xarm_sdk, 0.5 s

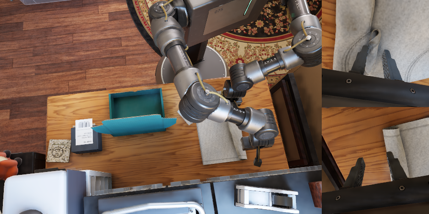R 644 -90 81, 12 15 -98, -29 -94 -18, 44. L 433 -116 27, 9 -8 -99, -29 -95 5, 29. Base. Camera 632 -484 1160, -28 9 -96, 40 92 -3
right.set_servo_cartesian([644.1, -90.4, 81.4, -169.9, -3.9, -17.8])
right.set_gripper_position(340)
left.set_servo_cartesian([432.6, -115.8, 26.8, 176.9, -6.1, -16.8])
left.set_gripper_position(226)
base.move(0.0, 0.0, 0.0)

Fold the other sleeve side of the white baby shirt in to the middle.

right.set_servo_cartesian([644.1, -90.5, 81.3, -169.9, -3.9, -17.8])
left.set_servo_cartesian([430.9, -116.7, 46.0, 176.0, -6.0, -16.8])
left.set_gripper_position(265)
base.move(-0.1, 0.0, 0.0)
